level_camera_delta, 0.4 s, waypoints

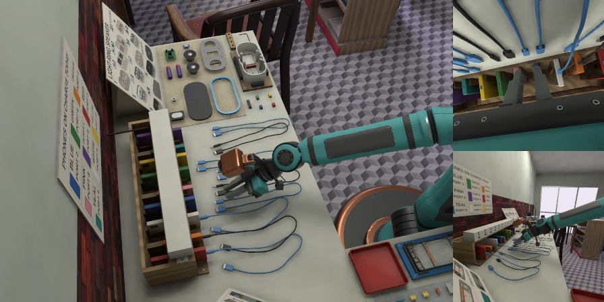R -19 1060 621, -79 59 -17, 21 0 -98, 18. Camera 1964, -2 81 59, 100 3 0

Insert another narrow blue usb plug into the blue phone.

R482538497500503500500
